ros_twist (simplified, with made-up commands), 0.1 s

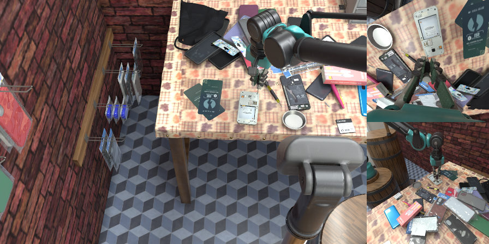R 328 615 83, 3 0 -100, -21 98 -1, 13. Camera -354 90 1116, 32 46 -83, 76 -65 -7

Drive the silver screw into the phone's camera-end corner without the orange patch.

twist: {linear: {x: 0.007, y: 0.019, z: 0.000}, angular: {x: 0.00, y: 0.01, z: -2.24}}
gripper: {position: 0.000}
